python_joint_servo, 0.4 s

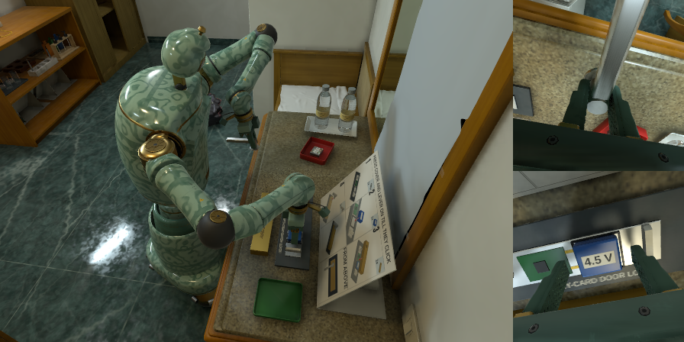R joints 104 52 -101 104 -122 95 27, 520 -270 45, 0 -1 -100, -6 -100 1, 74. L joints 133 23 -111 144 109 -82 140, 347 85 127, 23 -2 -97, 6 100 0, 22. Torso joints 203. Base. Camera 484 -907 930, -10 72 -69, 99 10 -3
right.servo_j([1.817, 0.915, -1.768, 1.819, -2.137, 1.657, 0.473])
right.gripper.move(0.074)
left.servo_j([2.321, 0.402, -1.938, 2.514, 1.902, -1.435, 2.438])
left.gripper.move(0.022)
torso.move(0.203)
base.move(0.000, 0.000, 0.000)

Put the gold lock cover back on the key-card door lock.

right.servo_j([1.881, 0.942, -1.792, 1.883, -2.116, 1.683, 0.230])
left.servo_j([2.322, 0.402, -1.937, 2.514, 1.905, -1.434, 2.436])
left.gripper.move(0.000)
